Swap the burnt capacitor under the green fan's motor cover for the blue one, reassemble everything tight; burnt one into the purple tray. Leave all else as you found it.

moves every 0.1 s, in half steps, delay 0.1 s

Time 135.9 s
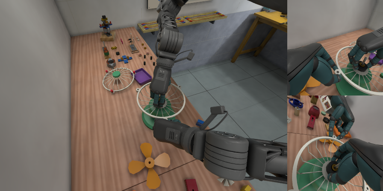C550 R515607335499600501483501401032t516523624i524570625m506570625r490540560e526555448 L518605308508576564599499489004t516468624i516441625m507456563r490457556e627564263

R498500499498404499500
R498500499498404499500i498490498r500501498e442452461
R498498499501404498500
R498498499501398498500
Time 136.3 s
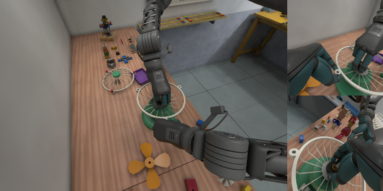C550 R515607335499600500541500409032t516523624i524570625m506570625r490541558e517547444 L518605308508577564599499489004t516468624i516441625m507456563r490457556e627564263

R498500499501390498500t499518495r500501499
R498500499500384500500
R498498499502380501500e477476387
R500498500502380501500r499501499
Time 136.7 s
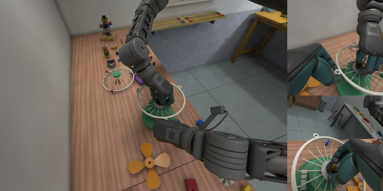C550 R516608335499600499593500463032t516523624i524570625m506570625r490542557e511543428 L519605308508577564599499489004t516468624i516441625m507456563r490457556e627564263

R499500497503380499500e488460384
R498500499502380501500
R498498499502384501500
R501496498502422501500
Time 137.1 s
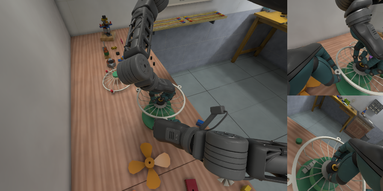C550 R516608335500600499589501545032t515523624i524569625m506570625r489543556e508536406 L518605308508577564599499489004t516468624i516441625m507456563r490457556e627564263

R501492498502466501500
R500492500502492501500
hold
hold
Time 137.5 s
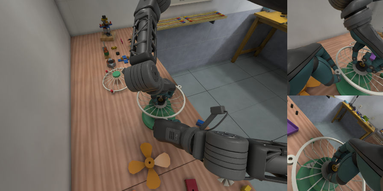C550 R516607335500600500575500566032t515523624i524569625m506570625r489543556e509534399 L519605308508576564599499489004t516468624i516441625m507456563r490457556e627564263

R500500500500500500500
hold
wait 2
R500500500
hold
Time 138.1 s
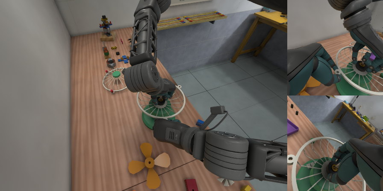C550 R516607335500600500575500566032t515523624i524569625m506570625r489543556e509534399 L518605308508576564599499489004t516468624i516441625m507456563r490457556e627564263

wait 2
R500496500500502500500t500514497i499493498m500492497
R501492498500508500500t500505499i500498499m500497499
R501490498500524500500t500499500i500501500m500501500
R501488498500546500500t500497500i500503500m500503500
R500492500499580502500t500495500i499505500m500505500
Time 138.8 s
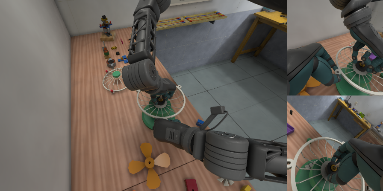C550 R516606334500600500582500557035t515521624i524571625m506571626r489543556e509535400 L518605308508576564599499489004t516468624i516441625m507456563r490457556e627564263

R499500502499608502500t500495500i499506500m500506500r500498504e494524589
R498504504500622500500t500497500i500504500m500504500r500499505
R498502504500626500500r501499505
R501502503500626500500t500501500r501499506e514522620
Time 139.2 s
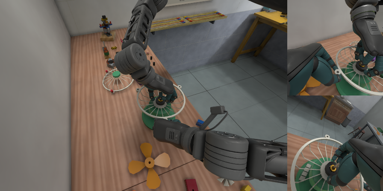C550 R515606334499600500596501474045t515517624i524577625m506577625r489542560e509541422 L518605308508576564599499489004t516468624i516441625m507456563r490457556e627564263

R501502503498626499500
R502502501498620499500r500499504e535526602
R503502499498616499500e570560583
R503502499497612501500e589576562 Lt501491498
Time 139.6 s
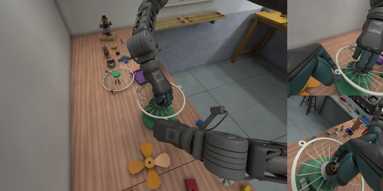C550 R515606335500600501552501415044t515517624i524576625m506577625r490540565e512544438 L518605308508576564599499489004t516468624i516441625m507456563r490457556e627564263

R502502501499608502500 Li501507498
R500502500499606502500e579558521
R498502499499610502500
R500504500499600502500
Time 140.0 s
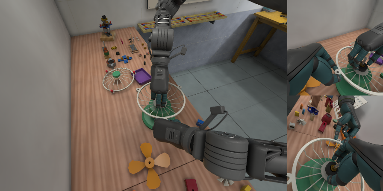C550 R515606335501600500469500405044t515518624i524576625m506577625r490540566e533560448 L518605308508576564599499489004t515467624i516441626m507456563r490457556e627564263

R500502500499562502500
hold
hold
hold
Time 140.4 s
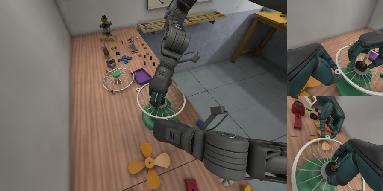C550 R515606335500600499444500417044t515518624i524576625m506577625r490540566e540565446 L518605308508577564599499489004t515467624i516441626m507456563r490457556e627564263

hold
R502504501t500502500i500498500m500497500
R500506500t500505500i500495500m500495500
R500504500502496501500i500495500m500495500
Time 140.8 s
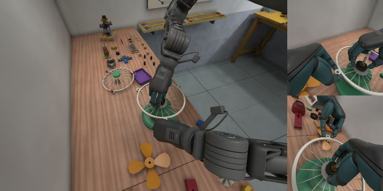C550 R515607335500600500444500417041t515519624i524575625m506575625r490540566e540565446 L518605308508576564599499489004t515467624i516441626m507456563r490457556e627564263

R500502500502490501500t500504500i500495500m500495500
R499500502500476500500t500499500i500495500m500495500
R499500502500458500500i500499500m500495500
R501500503500430500500t500507499i500497499m500497499
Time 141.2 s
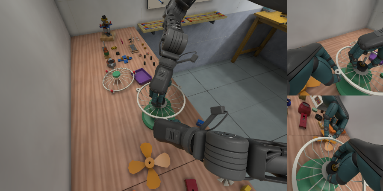C550 R515607335499600500459500409036t515520624i524571626m506570626r490540566e536563447 L518605308508577564599499489004t515467624i516441626m507456563r490457556e627564263

R502502501501408498500t501515497i499493498m500494497r500500497
R501500503501398498500t502521495i499490497m500491496
R502500501501396498500t502519496r500500497
R500500500499394497500i499489498m500490497r500500497
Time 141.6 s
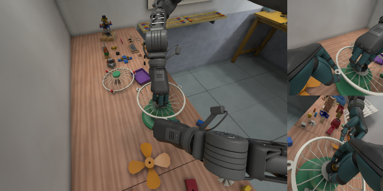C550 R515607335499600501525501403032t515523624i524570625m506570625r490540563e521552445 L518605308508577564599499489004t515467624i516441626m507456563r490457556e627564263

R500500500499388497500
R502500501498382499500r500500497
R502500501500378500500r500501497
R502500501500376500500
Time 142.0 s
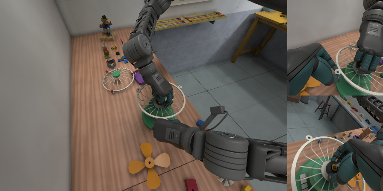C550 R515607335499600500582500443032t515523624i525570625m506570625r490540560e515548434 L518605308508577564599499489004t515467624i516441626m507456563r490457556e627564263

R500500500501374498500t501519495r500501497
R500500500501374498500
R500500500500374500500
R502498501499386502500r500501499e490452414
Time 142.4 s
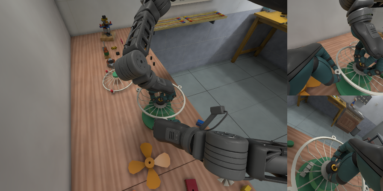C550 R516607334501600500596500528032t515523624i525570625m506569625r490542557e511542411 L518605308508577564599499489004t515467624i516441626m507456563r490457556e627564263

R500496500501428503500
R499494502
hold
R500498500500500500500
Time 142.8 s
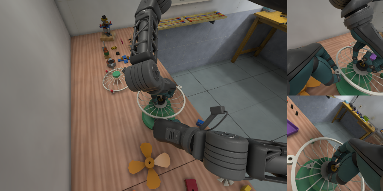C550 R516606335500600500575500566032t515522624i525570625m506569625r490543556e510536399 L518605308508577564599499489004t515467624i516441626m507456563r490457556e627564263

hold
R500500500
R500498500 Lt501494499i501506499
R500486500 Lt500498500i500502500
R500470500t501518496i498491498m500492498r500501500e488482505 L501500503500498500500t500501500i500499500
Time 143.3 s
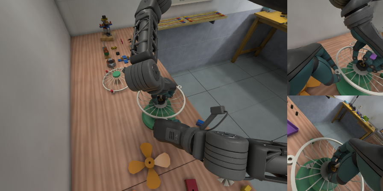C550 R516606334500600500575500566032t515522624i525570625m506569625r490543556e510536399 L518605308508577564599499489005t515468624i516440626m507456563r490457556e627564263

R499452502e477462506 L501500503t500503500i499497500
R502442505500506500500t501517496e475460514 L501498503t500505499i499493499m500500501
R512436520500524500500t501514497i498492498m500493498e475474543 L499488502t500509499i499489499m500501505r500502504
R528444537501544498500t501511497i499494498m500495498 L500478500t500506500i500489499m500501504r500501505
